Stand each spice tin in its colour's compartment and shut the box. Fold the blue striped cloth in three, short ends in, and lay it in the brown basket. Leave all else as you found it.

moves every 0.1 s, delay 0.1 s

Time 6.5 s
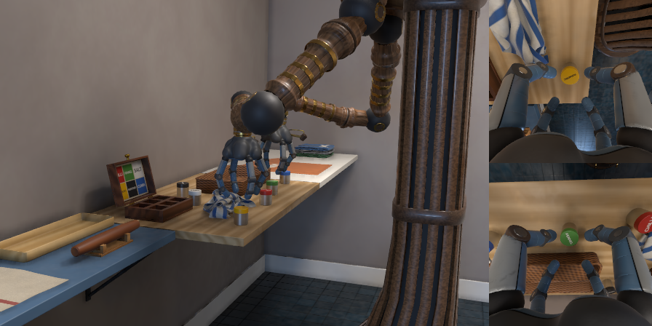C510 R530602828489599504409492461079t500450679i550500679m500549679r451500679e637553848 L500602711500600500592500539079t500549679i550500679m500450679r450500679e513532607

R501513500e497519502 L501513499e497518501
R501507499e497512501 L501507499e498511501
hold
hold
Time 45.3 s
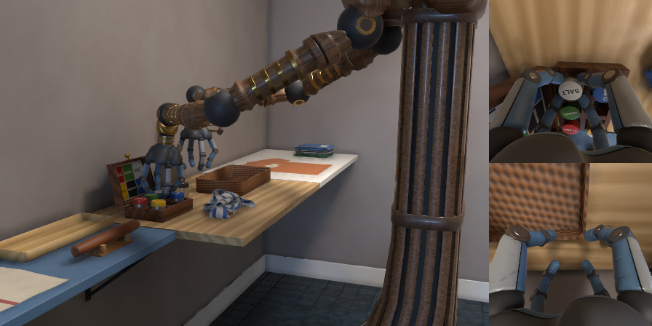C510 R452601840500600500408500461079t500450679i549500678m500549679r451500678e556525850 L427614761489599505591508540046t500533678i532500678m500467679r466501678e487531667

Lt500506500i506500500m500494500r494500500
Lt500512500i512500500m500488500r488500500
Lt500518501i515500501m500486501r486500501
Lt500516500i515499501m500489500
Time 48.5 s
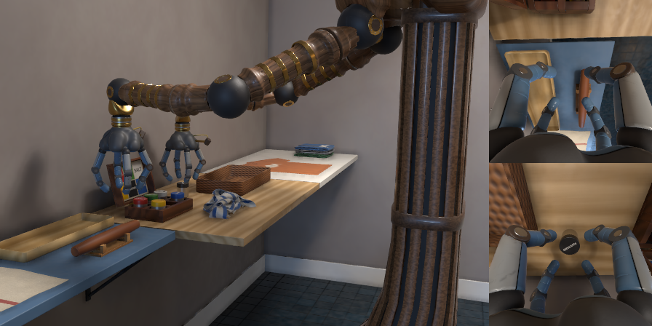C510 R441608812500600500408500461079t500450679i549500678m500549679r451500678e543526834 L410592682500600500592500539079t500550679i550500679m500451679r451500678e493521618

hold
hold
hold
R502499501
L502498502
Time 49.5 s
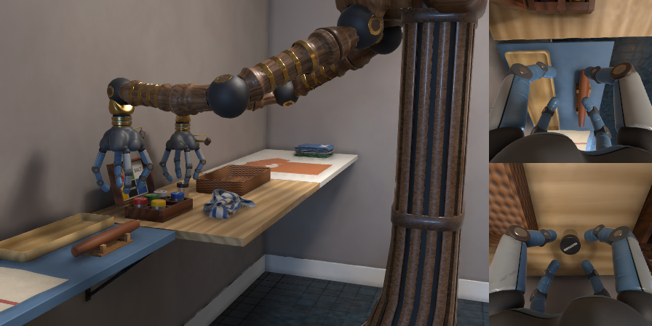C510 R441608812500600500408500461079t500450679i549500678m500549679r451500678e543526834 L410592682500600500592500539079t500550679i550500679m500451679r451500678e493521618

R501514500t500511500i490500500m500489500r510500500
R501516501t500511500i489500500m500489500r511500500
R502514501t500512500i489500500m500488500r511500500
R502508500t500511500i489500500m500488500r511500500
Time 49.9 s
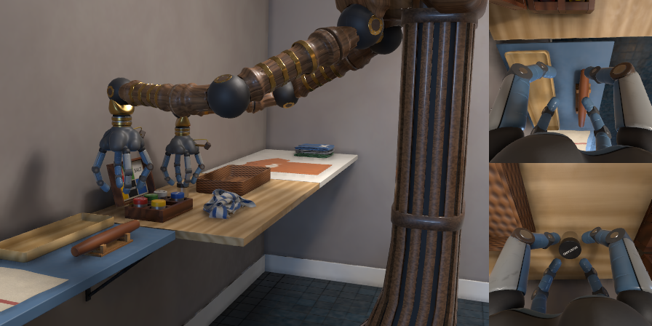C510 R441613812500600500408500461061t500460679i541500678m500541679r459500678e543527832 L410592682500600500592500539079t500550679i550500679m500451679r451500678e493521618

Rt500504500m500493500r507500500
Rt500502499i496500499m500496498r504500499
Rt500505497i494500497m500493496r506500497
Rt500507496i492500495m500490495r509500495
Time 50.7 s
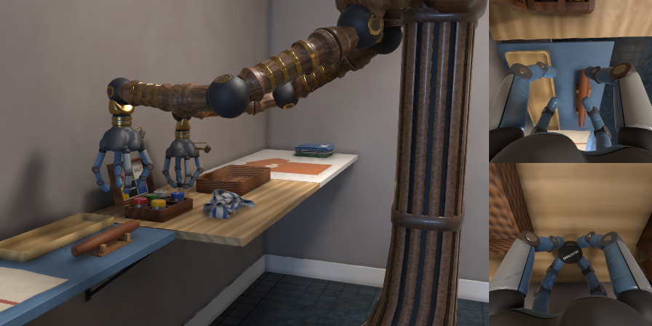C510 R441616812500600500408500461042t500469677i531500677m500531678r469500677e543528831 L410592682500600500592500539079t500550679i550500679m500451679r451500678e493521618

R502472500r507500497
R504460497
R508456492e499486511
R517466480e503494510
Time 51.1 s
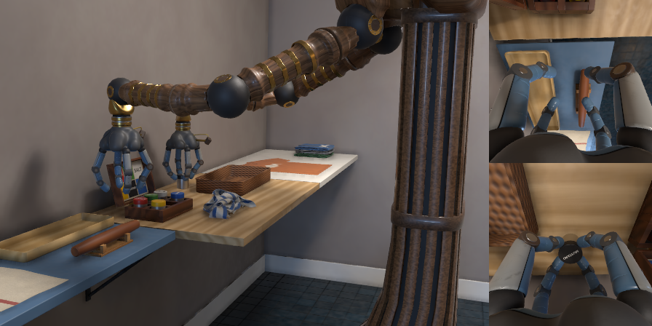C510 R441605811500600500408500461043t500469678i531500677m500531678r469500677e544526835 L410592682500600500592500539079t500550679i550500679m500451679r451500678e493521618

R525480467e507504505
R527492458
R523497454
R513500451499500499500
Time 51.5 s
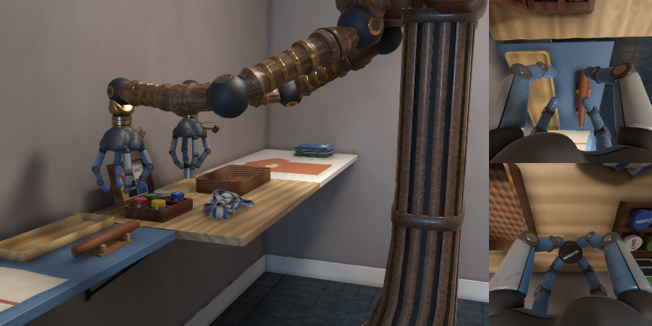C510 R450595798499600501408499461043t500469678i531500677m500531678r469500677e548527839 L410592682500600500592500539079t500550679i550500679m500451679r451500678e493521618

R502501449
R492500449e475494468
R485499451e472489465
R482498452e472489461
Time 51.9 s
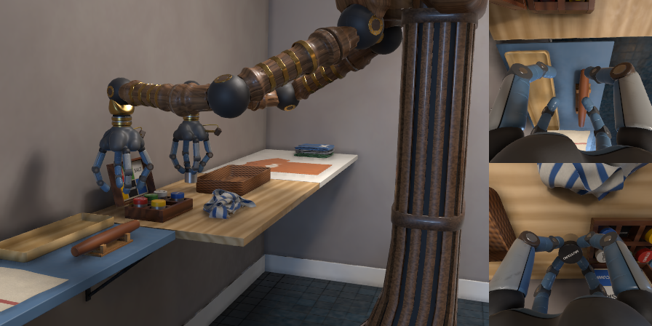C510 R451595776500600500408500461043t500469678i531500677m500531678r469500677e542529829 L410592682500600500592500539079t500550679i550500679m500451679r451500678e493521618

R483499452e474489458
R483498453e476487457
R482499454
R484506457
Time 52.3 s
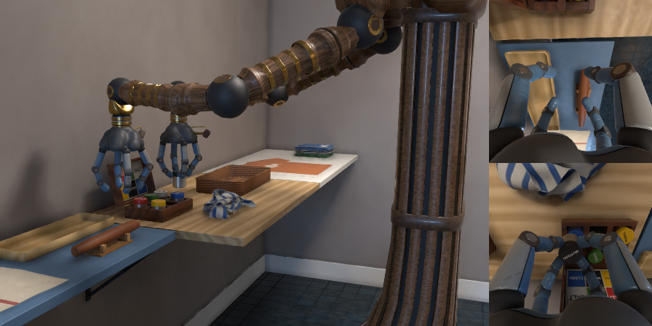C510 R443595755501600500408501461043t500469678i531500677m500531678r469500677e531524812 L410592682500600500592500539079t500550679i550500679m500451679r451500678e493520618

R486512463
R492517477
R498518492
R502512501
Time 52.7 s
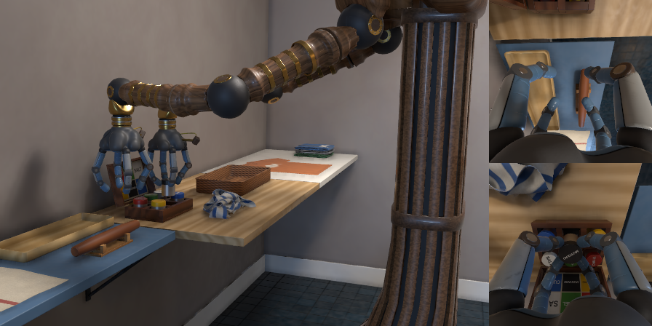C510 R436600739501600500408501461043t500469678i531500677m500531678r469500677e525521794 L410592682500600500592500539079t500550679i550500679m500451679r451500678e493521618

R502503502
hold
hold
R501506500
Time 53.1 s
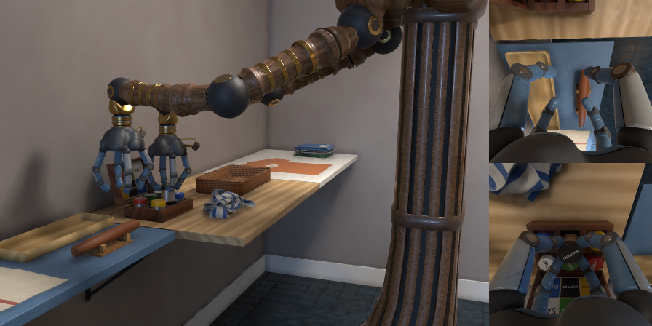C510 R436603739500600500408500461043t500469678i531500677m500531678r469500677e526523793 L410592683500600500592500539079t500550679i550500679m500451679r451500678e493520618

R501512501
R502515501
R502515501
R503514500
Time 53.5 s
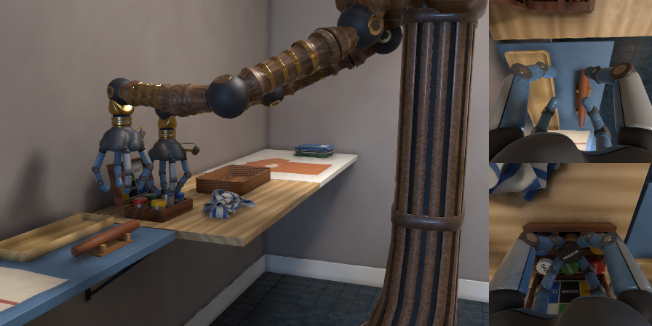C510 R436608739500600500408500461043t500469678i531500677m500531678r469500677e526524792 L410592682500600500592500539079t500550679i550500679m500451679r451500678e493521618

R502512501
R502506501t500506498m499492496r507499497
hold
hold
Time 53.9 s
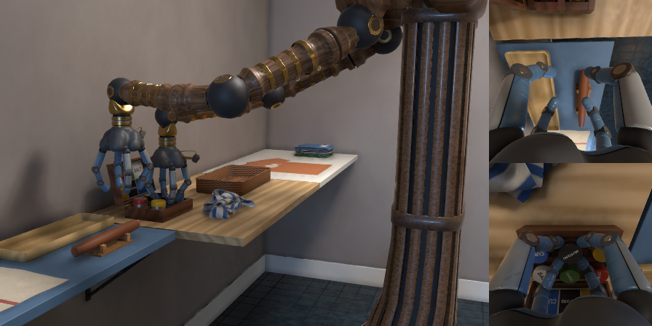C510 R436614739500600500408500461042t500469678i531500677m500531678r469500677e527526790 L410592682500600500592500539079t500550679i550500679m500451679r451500678e493521618

hold
hold
Rt500503499i497500499m500496499r504500499 Lt500494499i493500499m500505500r505500500
Rt500500499i499500500m500499500r501500500 Lt500488499i488500499m500511500r510500500
Rt500499500i501500500m500501500r499500500 Lt500488500i487500500m500512500r511500500
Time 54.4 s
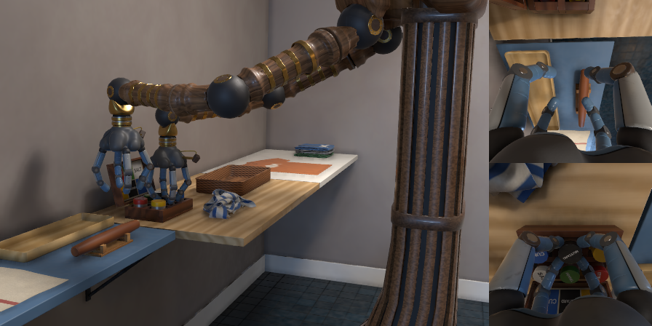C510 R436614739500600500408500461043t500469678i531500677m500531677r468499678e527526790 L410592682500600500592500539077t500548679i549500679m500452679r452500679e493521618

Rt500498500i502500500m500501500r498500500 Lt500489500i488500500m500512500r511500500
Rt500498500i502500499m500502499r498500499 Lt500489500i488500500m500512500r512500500
Rt500497500i503500500m500503500r497500500 Lt500489500i488500500m500512500r512500500
Rt500491500i509500500m500509500r491500500 Lt500496500i495500500m500506500r507500500
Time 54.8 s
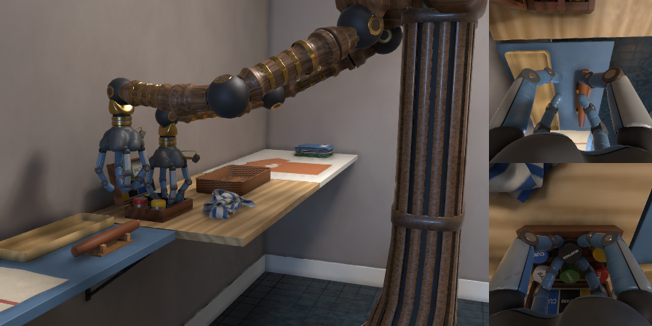C510 R436614739500600500408500461047t500466678i533500677m500533678r466499678e527526790 L410592682500600500592500539046t500532679i533500679m500466679r465500679e493521618

R501499500t500491500i510500501m500510501r491500501 Lt500496500i495500500m500505500r505500500
Rt500493501i508500501r493500501 Lt500498499i496500498m500504498r503500498
Rm500504501 Lt500495498i492500496m500508496r507500497
Ri502500501r498501501 Lt500499500i498500500m500502500r501500500
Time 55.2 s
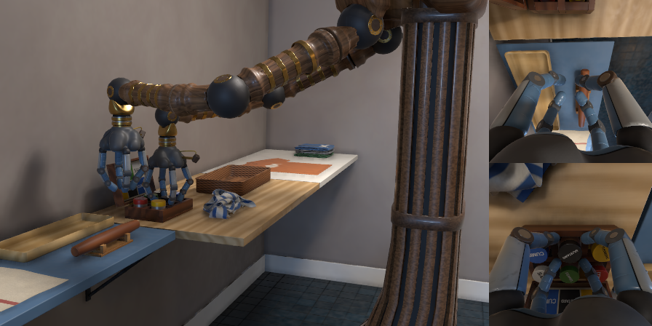C510 R436614739500600500408500461066t500457678i542500678m500542678r458499678e527526789 L410592682500600500592500539031t500525678i525500679m500474679r474500679e493521618

Rt500499500 Lt500498499i496500499m500504499r504500499
Rm500501500 Lt500496498i493500497m500507497r507500497
R502498501 Lt500501501i503500501m500497501r499500501
R503491501e496493500 Lt500503502
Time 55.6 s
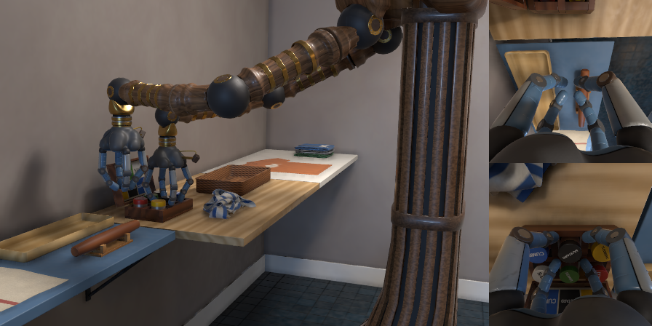C510 R436614739500600500408500461069t500455679i544500679m500544679r456500679e527526789 L410592682500600500592500539022t500522677i519500676m500481676r479500676e493521618

R503479501 Lm500494503r495500503
R509470507 L503495507501500501500
R522471516 L505489519501500503500
R534478526 L508483532501500505500
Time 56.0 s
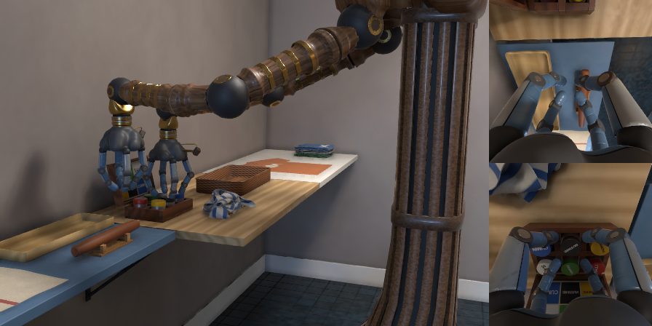C510 R437606740500600500408500461070t500455679i544500679m500545679r456500679e527524795 L410592683500600501592500539029t500524679i524500678m500476679r476500679e493521618

R541487531e522515545 L510478542502500506500e493498512
R544493532e525516542 L510476546503500506500e491496514
R544495532e527516538 L510475547503500506500e490497517
R544495532500499498500e529516535 L510476547503500507500e490497519
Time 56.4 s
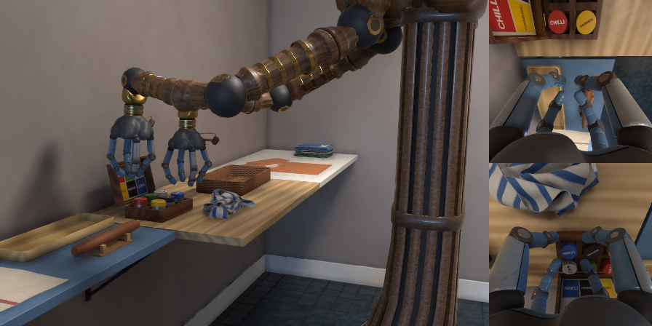C510 R453599752498600500408498461070t500455679i544500679m500545679r456500679e537531817 L413583700491600503592507539030t500525679i525500678m500475679r475500679e491520622

R544495532e531515533 L509476547503500507500e489496521
R544496532e532514531 L505478548503500506500e487495527
R544495533e533512530 L500481550502500505500e485493533
R543495532e533508530 L492486551502500504500e483490539
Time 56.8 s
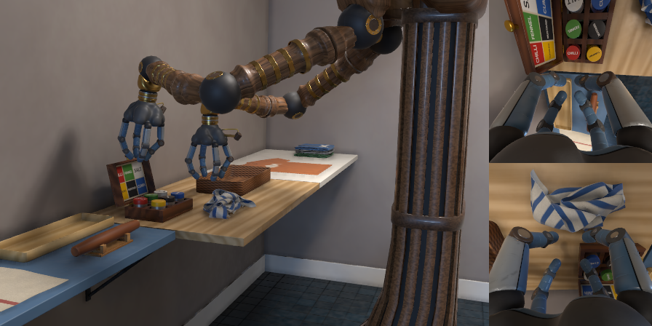C510 R472597765499600500408498460070t500455679i544500679m500545679r456500679e552539833 L415573721482598507591514540030t500525679i525500678m500475679r475500679e486518630

R541496531501499499500e529496534 L483491550502500503500e483488544
R536497526e524492530 L476497546501501502500e485487548
R527497520500500498500e517492523 L473501542e487487550
R517498512e508491515 L476504533e491490544
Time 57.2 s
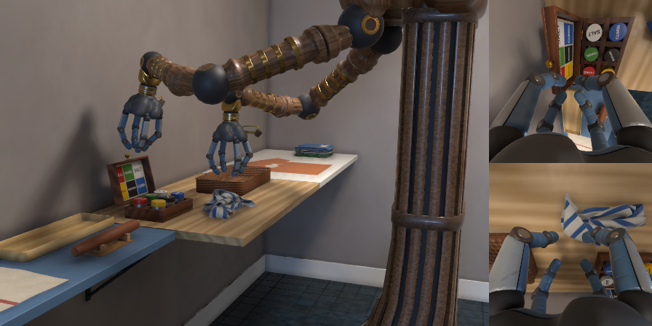C510 R489595778498600500409498459070t500455679i544500679m500545679r456500679e567540847 L408569743478597509590517540030t500525679i525500678m500475679r475500679e479513648

R508498505 L484509521
L492509510
hold
hold
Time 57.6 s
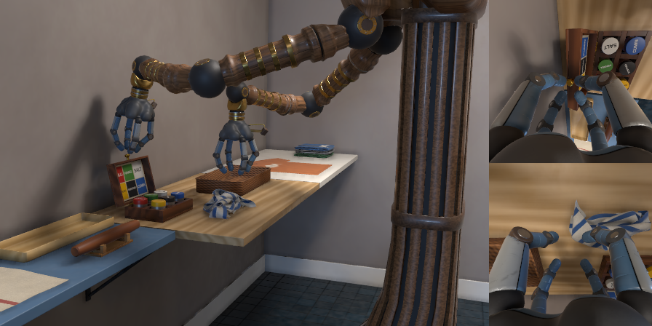C510 R493595782499600500409499459070t500455679i544500679m500545679r456500679e570538852 L400573754478597509590517540030t500525679i525500678m500475679r475500679e477510662

hold
R501500500
hold
hold
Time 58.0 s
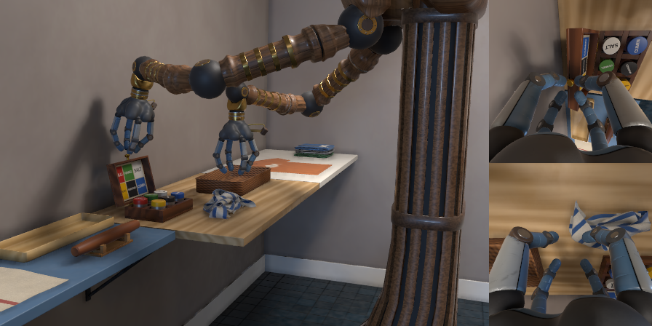C510 R493594782500600500409500460070t500455679i544500679m500545679r456500679e570538852 L400573754477597509590517540030t500525679i525500678m500475679r475500679e477511662

R500500500 L500500499
hold
L501499499
hold
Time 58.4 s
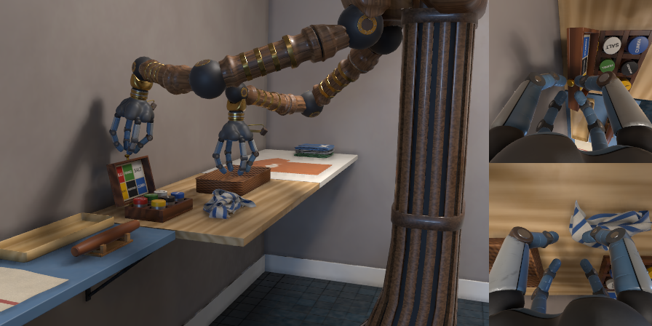C510 R493595782500600500409500460070t500455679i544500679m500545679r456500679e570538852 L400573754477597509590517540030t500525679i525500678m500475679r475500679e477511662

hold
L501503500t500497500i498500500m500503500r503500500
L500507500t500496500i496500500m500504500r504500500
L499509501t500499499i498500499m500502499r503500499
L499508501t500496498i493500497m500507497r507500497
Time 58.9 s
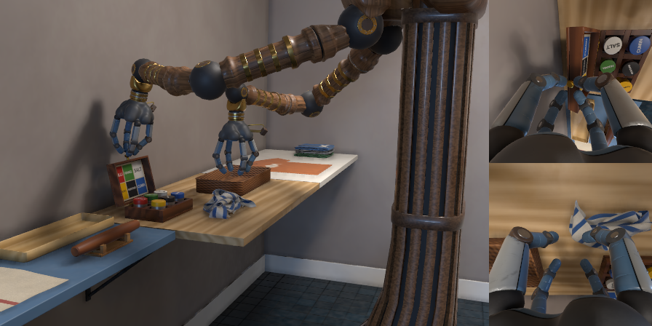C510 R493595782500600500409500459070t500455679i544500679m500545679r456500679e570538852 L399575754477597509590517540024t500522679i522500679m500478679r478500679e477512662

L500508501t500499500i499500500m500501500r501500500
L500507500t500497499i497500499m500504498r504500498
L501504500t500495498i494500497m500507497r507500497
Lt500496498i491500495m500509495r509500495
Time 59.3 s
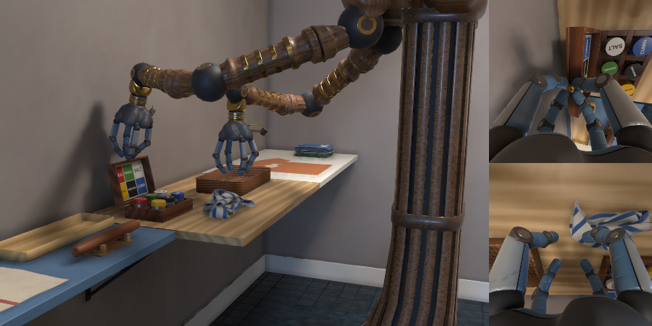C510 R493595782500600500409500459070t500455679i544500679m500545679r456500679e570538852 L399578754478597510590517540016t500518676i519500677m500482677r482500677e478513664

Li493500497
hold
L500501499m500506497r506500497
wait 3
L506500497501499503500
L512498494501499505500e504507483
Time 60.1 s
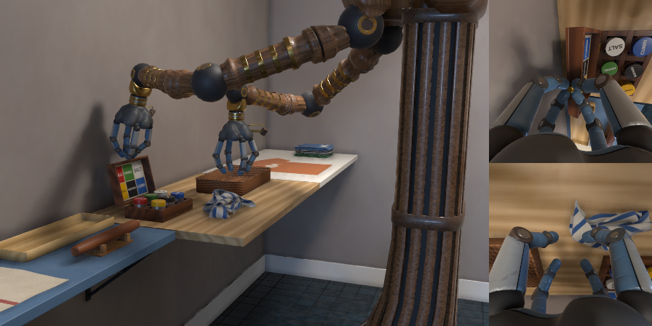C510 R493595782500600500409500459070t500455679i544500679m500545679r456500679e570538851 L399578754478597510590517540013t500516676i517500676m500484676r484500676e478513664

L521497490502500507500e506511473
L528497487503500509500e511518465
L536499484504500511500e518525459
L541503482505500512500e524530457
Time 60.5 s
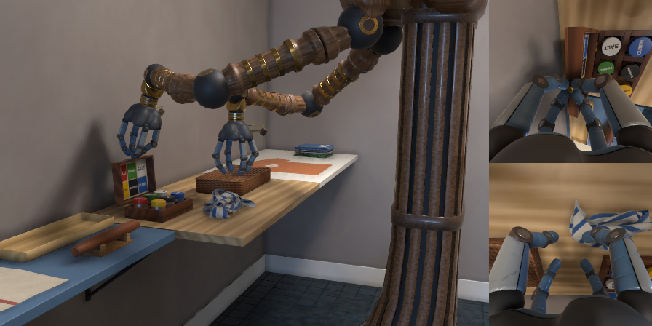C510 R493595782500600500409500459070t500455679i544500679m500545679r456500679e570538852 L406577751467594513588525541013t500516676i517500676m500484676r484500676e481519651

L544508481506500513500t500497499e530534457
L544514481506500514500e535536460
L542520482505500514500t500496498m500504498r505500498e539537465
L540524483505500514500e543538469
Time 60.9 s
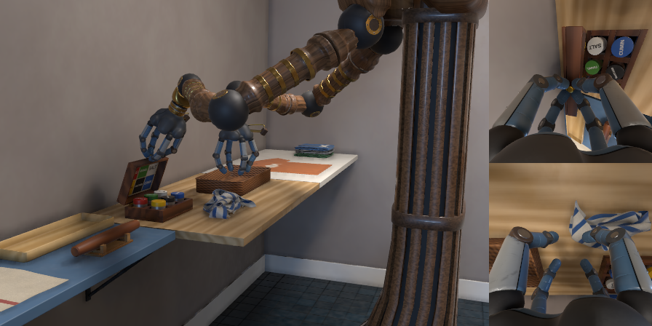C510 R493595782500600500409500459070t500455679i544500679m500545679r456500679e570538852 L424579744449583521581539544013t500517677i517500676m500485675r485500676e494533631

L537529485506500514500e547537472
L534534486506500515500r505500497e550535475
L529537488505499514500i494500497e550532480
L525537490505499513500m500503499e547528485
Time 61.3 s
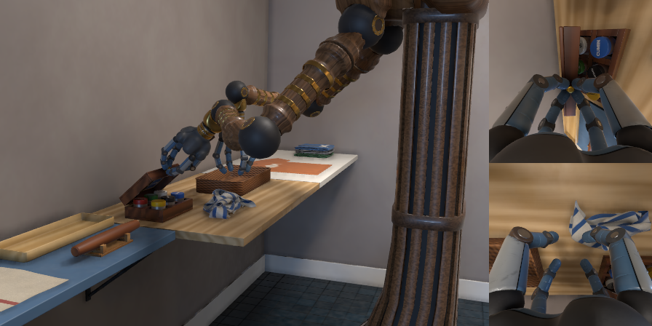C510 R493595782500600500409500459070t500455679i544500679m500545679r456500679e570538851 L440590738432568528571552548013t500517677i517500676m500485675r484500676e515549618

L519534492505500512500t500495497r505500497e540521490
L514530494504500510500e532517494
L510524496503500508500m501503499e524513498
L507519498502500507500
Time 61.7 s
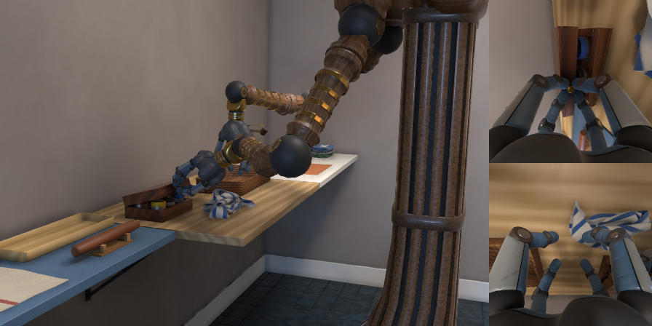C510 R493595782500600500409500460070t500455679i544500679m500545679r456500679e570538851 L448604734421552532561560552013t500517677i517500676m500485676r484501676e533559612

L505516498502500506500t500498499i498501499m501500500r502501499
L505516498502500505500
L504513499502500504500
L503510499501500503500
